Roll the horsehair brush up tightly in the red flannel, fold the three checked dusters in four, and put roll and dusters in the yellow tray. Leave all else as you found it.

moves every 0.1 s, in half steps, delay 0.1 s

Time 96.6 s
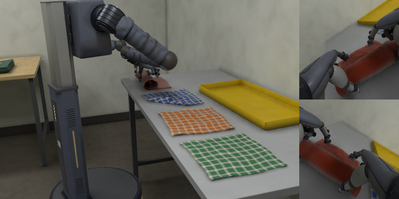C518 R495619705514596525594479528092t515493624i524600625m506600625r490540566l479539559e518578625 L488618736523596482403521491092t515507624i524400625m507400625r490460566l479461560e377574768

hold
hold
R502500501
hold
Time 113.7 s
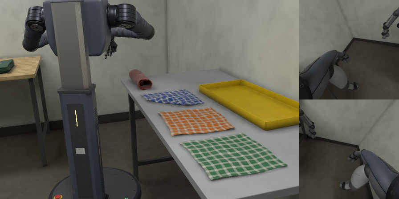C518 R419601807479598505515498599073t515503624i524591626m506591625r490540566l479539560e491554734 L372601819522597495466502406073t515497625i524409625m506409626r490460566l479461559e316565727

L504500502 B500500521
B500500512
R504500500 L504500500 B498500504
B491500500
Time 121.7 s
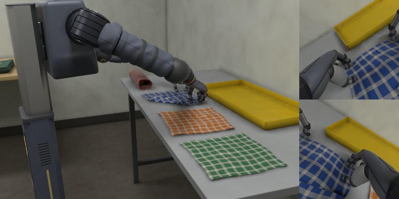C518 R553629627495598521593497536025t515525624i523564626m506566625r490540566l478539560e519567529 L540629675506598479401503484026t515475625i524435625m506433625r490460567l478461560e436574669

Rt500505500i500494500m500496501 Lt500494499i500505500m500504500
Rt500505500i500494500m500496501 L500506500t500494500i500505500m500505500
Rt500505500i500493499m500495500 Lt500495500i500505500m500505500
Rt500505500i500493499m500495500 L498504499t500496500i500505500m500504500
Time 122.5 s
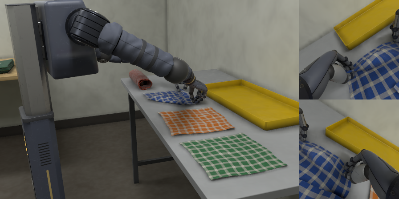C518 R553629627495598521593497536003t516535625i524551625m506555625r490540566l478539560e519567529 L540629675506598479401503484006t515466625i524446626m506442626r490460567l478461560e436574669

Rt499505500m500496501 Lt500492499i500507498m500506499
Rt499506500m500495500 Lt500495499i500504499m500502499
Rt500507499m500495500 Lt501482494i497508497m499508496r500500498l501500499
R497498501t500509499m500495500 L498498499t503467484i494515493m499515491r500500497l501500497
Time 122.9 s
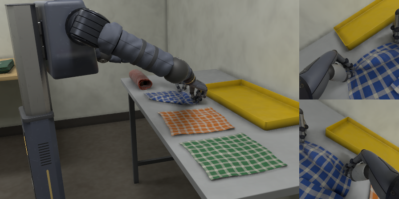C518 R553629627495598522593497536000t515538626i524549625m507551626r490540566l478539560e519567529 L540629675506598479401503484000t516462625i524450626m506446625r490460566l479461559e436574669

R497484501t500512496i498494498m499496498r500500499 L500482500t505457475i492521489m498520488
R500470500t502528488i495487494m498488492r500500497l501501498 L501468503i492521489m497516490r500500497l501500497
R501464498t505541477i493482491m497481487 L500462500m496516491r500500497l501500497
R499472497t506542475i493481490m497479487r500500497l501500497 L498472499m497517491r500500497
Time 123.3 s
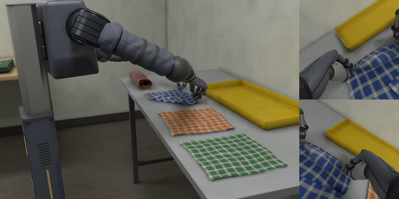C518 R553624627494598521593498536000t515541625i522547624m507551626r490540564l479540558e520565528 L540624675506598479401502484000t516460624i525449626m507448623r490460562l479461556e435573670

Rr500500497l501500497e507488499 Li492522489r500500497l500500498
L500498500r500500497l500500498
Ri493484491r500500497l500500498 Lt506459476l500500498
R500500500l500500498 Lr500499498l500499498
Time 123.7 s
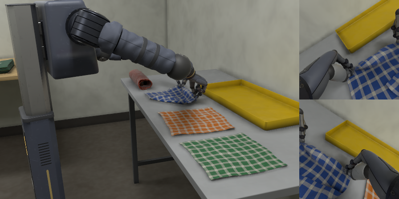C518 R553622627494598521593497536000t514542625i523544624m507551626r490540561l479540555e521564528 L540622675506598479401502484000t515461624i525449626m506449624r490460559l479461553e435572671

Rm497479486r500501497l500500498 Lm498517490r500499498
Rr500501497l500501498
Rl500501498 Lr500499499l500499499
R494488499r500501498l500501498 L494490499
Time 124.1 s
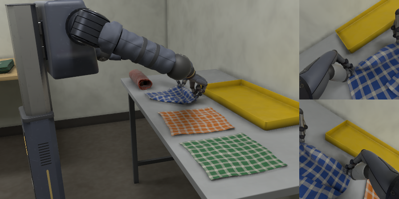C518 R553622627494598521593498536000t514542625i523544624m507551626r490541557l478540553e521564528 L540622675506598479401502484000t515461624i525449626m506449624r490459557l479460552e435572671

R482470496 L482472496r499499499l500499499
R470450492r500501499l500501499 L469450491r499499499
R461432490499500502500r500502499 L459432489e459480533
R453420486 L453420486499500502500r500498499
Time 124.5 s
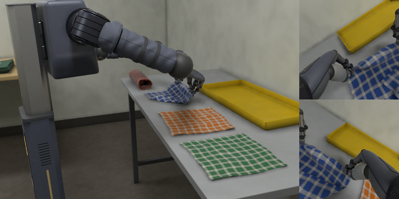C518 R547612626494598521593498536000t514542625i523544624m507551626r490542556l478542551e523561525 L534612673506598479401502484000t515461624i525449626m506449624r490458556l478459551e428570676

R447414485499500502500 L449412486
R444412483e518464491 L444412483498500504500
R439414483499500502500 L439412483
R435418482 L434416481
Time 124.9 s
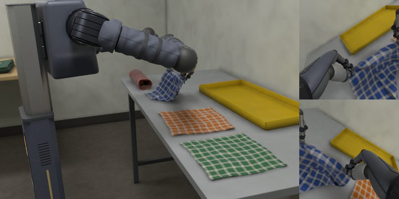C518 R533591622493597521593499535000t514542625i523544624m507551626r490543556l478542551e527554523 L520591669505598479401501483000t515461624i525449626m506449624r490457556l478459551e418564683

R428422483498500504500 L429422481499500502500
R421432479 L421430479
R415438478e505476518 L416438476
R413448477e502478523 L414448476
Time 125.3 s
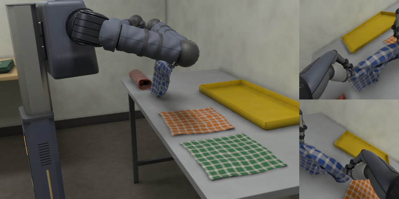C518 R516576617492597521594500535000t514542625i523544624m507551626r490543556l478542551e528549525 L503577665505598479401501483000t515461624i525449626m506449624r490457556l478459551e404557688

R415458478e498486530 L416456476
R423466480e501474530 L426464479
R435470483e504456529 L435472482
R448478488e507444521 L449476486
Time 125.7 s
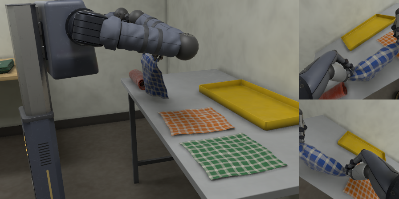C518 R502570613492597521594500535000t514542625i523544624m507551626r490543556l478542551e528543531 L488570661504598479401501483000t515461624i525449626m506449624r490457556l478459551e389548691

R461484490e505448518 L461482490
R475490492e501468512 L477488493
Re500486504
R500500500 L500500500
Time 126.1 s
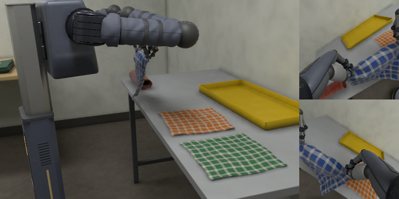C518 R496568611492598521594500535000t514542625i523544624m507551626r490543556l478542551e529536533 L483567659504598479401500483000t515461624i525449626m506449624r490457556l478459551e383543691

hold
hold
hold
hold
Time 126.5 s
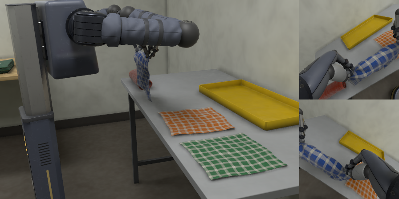C518 R496567612492598521593500535000t514542625i523544624m507551626r490543556l478542551e529535533 L483567659504598478401500483000t515461624i525449626m506449624r490457556l478459551e383543691

hold
R503522499e504494493 L502522501
R508546502e504494488 L508546502e495510497
R522560506e503510481 L522560506e511522496
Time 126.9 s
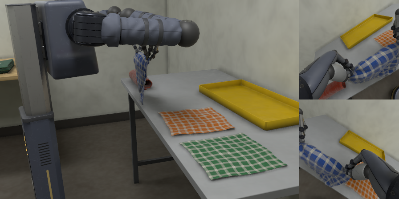C518 R497574612492598521594500535000t514542625i523544624m507551626r490543556l478542551e529535532 L484574659504598478401500483000t515461624i525449626m506449624r490457556l478459551e383544690

R534564508 L536566509
R548562510 L547562512
R557556515 L556556514
R559554516e498534477 L559552516i492523488
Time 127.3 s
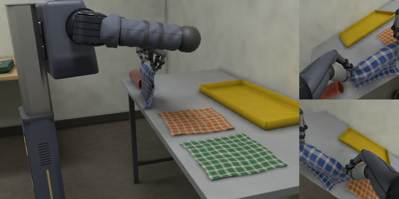C518 R506586614492598520593501535000t514542625i523544624m507551626r490543556l478542551e530541527 L493586662504598478401500483000t515461624i525449626m506449624r490457556l478459551e391554689

R559552516 L559552516
R559552516 L559552516
R559552516 L558552518
R557552515 L559552516
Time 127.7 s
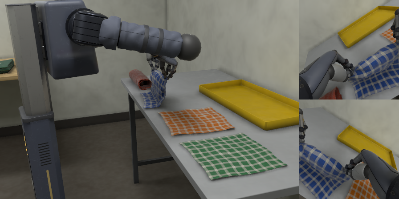C518 R521599618492598520593501536000t514542625i523544624m507551626r490543556l478542551e529547523 L508599666503598478401500483000t515461624i525450626m506449624r490457556l478459551e402563685

R559550516e496512498 L559552516
R559552516 L559552516
R559550516 L558550518
R559550516 L559550516
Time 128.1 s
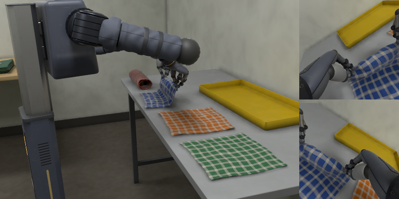C518 R534610622492598520593501536000t514542625i523544624m507551626r490543556l478542551e528551524 L521610670503598478401500483000t515461624i525450626m506449624r490457556l478459551e414569681

R559550516 L561548517
R564548516 L563546517
R563544517e491510522 L563544517
R556540517e492506525 L557542515
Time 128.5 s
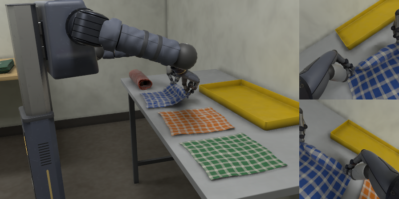C518 R546620625491598520593501536000t514542625i523544624m507551626r490543556l478542551e526554527 L533620673503597478401500484000t515461624i525450626m506449624r490457556l478459551e428572674

R549536513 L549538513
R528534507 L530534508
R510530503501500498500 L510530503
R500518500 L500518500
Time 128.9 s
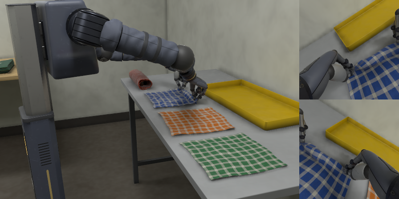C518 R553628627492598521593500536000t514542625i523544624m506552626r490543556l478542551e524557531 L540628675503598478401500483000t515461624i525450626m506449624r490457556l478459551e436573669

L497504501
hold
hold
R503500499t506540476i493485491m497479487 L502500501t506459477i492522489m498516491
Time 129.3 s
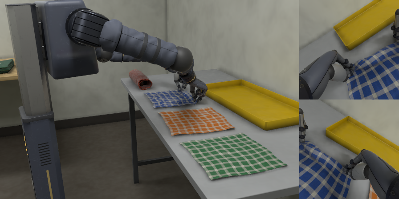C518 R553628627492598521593500536000t514542624i523544624m506552626r490543556l478542551e523558531 L540628675504598478401500483000t515461624i525450626m506449624r490457556l478459551e436573669

R506500501t504525487i498496498m499491493r499499502l500499501 L506500501t503474487i496510495m499505496r500501502l500501501
R508500502t501494499i501517503m500514499r500499504l500499503 L508500502t500505499i501486501m500484501r500503506l501501503
R508498502t500470501i501536502m500527500r500497508l501498507 L508500502t499529501i500469500m500469502r500502507l501502507
R508498502t500463501i499534500m499526500r500499505l501499504 L508498502t500534500i501469499m500471502r500501505l500501505
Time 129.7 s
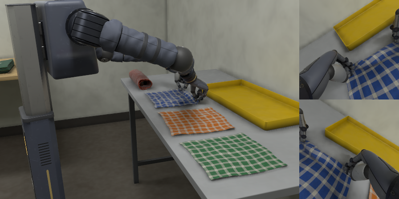C518 R555628627492598520593500536010t515537624i525560626m507564625r490542560l478540554e523558532 L542628675504598478401500483015t515466624i525437627m506435625r490459561l479460554e438573668

R505500503i500522499m499522500 L506498501t500526500i499479498m500480500l500501503
R505500503t500488499i499509499m500510500r500500502l500500502 L506500501t500510499i498491499m500493500r500500502l500500502
R505496503 L506496501t500502500i499497500r500500502
R504478500i499502500r500500502 L504478502r500500502
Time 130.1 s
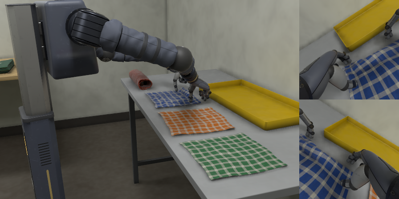C518 R556628628492598521593500536060t515509624i524583625m506585626r490541564l478540558e523557533 L543627675504598478401500483061t515491624i524415625m506416625r490459564l478461558e440572668

R501456498r500500502l501500501 L500456500r500500502l501500502
R489434495e518464482 L487434498
R470424489r500499501e520460477 L470424494r500501501
R442428478501500498500l500500501e519468465 L438430490501500498500
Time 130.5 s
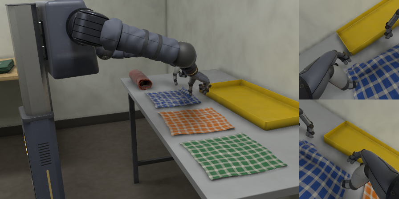C518 R553615627492598521593500536061t515509624i524584625m507585626r490541566l479539559e527551529 L540615675504598479401500483061t515491624i524415625m506416625r490459566l479461560e435569673

R415446469e515482461 L410446483e405494547
R407474467501500498500e507498468 L402474481499502497500e400494540
R416502472499500497500 L411502481
R439532479 L437532487498500499500
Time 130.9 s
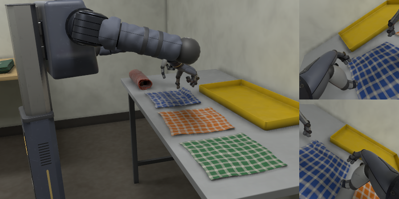C518 R535608621495598522593497535061t515509624i524584625m507585626r490540566l479539560e528550522 L521609671506598480401503484061t515491624i524415625m506416625r490460566l479461560e414569681

R462550486 L461550492
R478550491 L476548495
R485536495 L484536497
R491518496 L490518497
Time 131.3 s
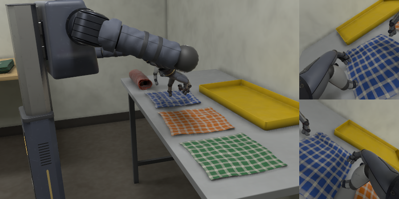C518 R529618618494598521593498535061t515509624i524584625m507585626r490540566l479539560e526556521 L515618670506598479401503483061t515491624i524415625m506416625r490460566l479461560e407571680

L496506500
hold
hold
R507500504500504500500 L516500503500504500500
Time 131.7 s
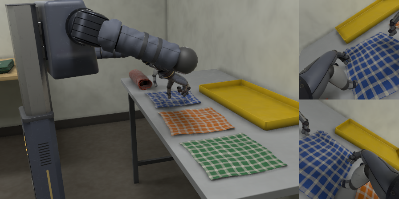C518 R528619618494598521593498536061t515509624i524584625m507585626r490540566l479539560e526557521 L514619670506598479401503483061t515491624i524415625m506416625r490460566l479461560e407571680

R513500506500508500500 L530498508500508500500
R513500506502508501500e499498511 L533500510500510500500
R512500504502508501500e500496509 L527500509500508500500
R508500502 L516498503500504500500
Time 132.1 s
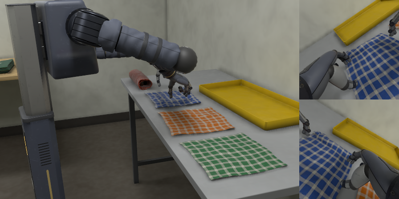C518 R531619619495597522595498530061t515509624i524584625m507585626r490540566l479539560e526556523 L520619672505598478401502490061t515491624i524415625m506416625r490460566l479461560e414571679

hold
hold
hold
R500518500t500505500i500496500m500496500 L499518502t500496500i500505500m500504500
